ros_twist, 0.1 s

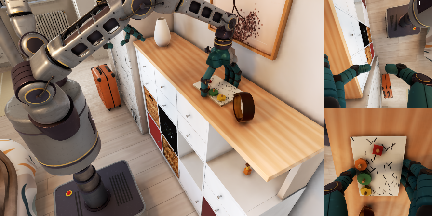R 857 -239 1157, -1 0 -100, 100 8 0, 165, tips 0 -95 235, 37 98 237, 0 98 236, -37 98 236. L 462 280 1300, 6 -2 -100, -99 14 -7, 44, tips 0 37 208, 37 -164 207, 0 -35 211, -37 -164 207. Camera 205 -1015 1834, 29 72 -64, 90 -43 -7

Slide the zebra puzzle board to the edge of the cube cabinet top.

right_twist: {linear: {x: 0.000, y: 0.000, z: 0.000}, angular: {x: 0.00, y: 0.00, z: 0.00}}
right_gripper: {position: 0.150}
right_thumb: {thumb_x: 0.000, thumb_y: 0.013, thumb_z: -0.007}
right_index: {index_x: 0.000, index_y: -0.015, index_z: -0.005}
right_middle: {middle_x: 0.000, middle_y: -0.010, middle_z: -0.006}
right_ring: {ring_x: 0.000, ring_y: -0.019, ring_z: -0.006}
left_twist: {linear: {x: 0.000, y: 0.000, z: 0.000}, angular: {x: 0.00, y: 0.00, z: 0.00}}
left_gripper: {position: 0.044}
left_thumb: {thumb_x: 0.000, thumb_y: 0.000, thumb_z: 0.000}
left_index: {index_x: 0.000, index_y: 0.000, index_z: 0.000}
left_middle: {middle_x: 0.000, middle_y: 0.000, middle_z: 0.000}
left_ring: {ring_x: 0.000, ring_y: 0.000, ring_z: 0.000}
